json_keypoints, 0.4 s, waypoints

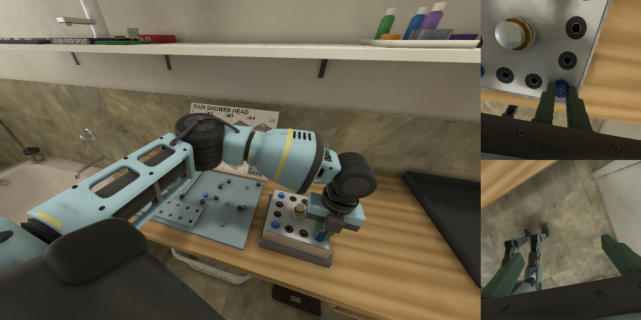R 315 -386 316, 0 0 -100, 0 -100 0, 110. L 490 -5 91, -1 0 -100, 22 -98 0, 16. Base. Head 32 36. Camera 164 46 517, 69 43 -59, 53 -85 0
{"right": {"points": [314.8, -386.4, 436.1, 314.6, -321.4, 316.1, 314.8, -451.4, 316.1]}, "left": {"points": [491.6, -5.1, 211.0, 494.3, -22.8, 90.9, 486.4, 12.7, 91.0]}, "base": [0.0, 0.0, 0.000], "head": [0.559, 0.627]}

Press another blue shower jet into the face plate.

{"left": {"points": [491.1, -4.3, 194.6, 492.1, -14.0, 74.5, 487.8, 5.7, 74.6]}}
